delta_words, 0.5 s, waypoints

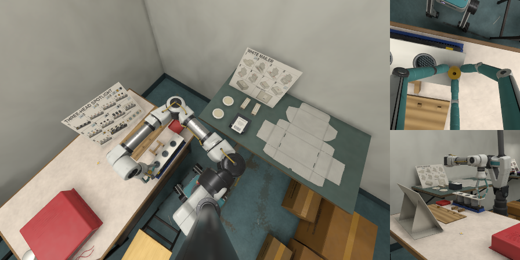R -284 859 45, 0 100 0, -81 0 -59, 24, tips 0 -20 199, 15 9 199, -16 9 199. Base. Camera 987, 0 93 36, 100 0 0

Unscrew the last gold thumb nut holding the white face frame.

R down 1 away 1 cw 63 open 7t500498500i504501500m496502500
